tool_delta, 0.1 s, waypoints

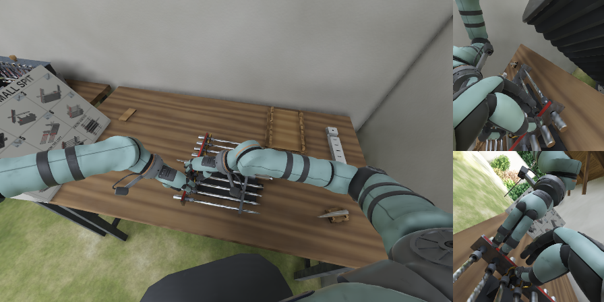R -89 492 292, -37 93 8, -90 -38 20, 14, tips 13 26 104, 18 53 105, 3 52 105. L -119 503 251, 11 98 14, -97 8 21, 17, tips 13 -24 104, 18 -55 105, 3 -55 105. Base. Camera 613, 2 78 63, 100 -2 0

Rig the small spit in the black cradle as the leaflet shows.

R469501489500500501501t499500500i500501500m500500500 L466495485500500499501t500500500i500499500m500500500 B500500500
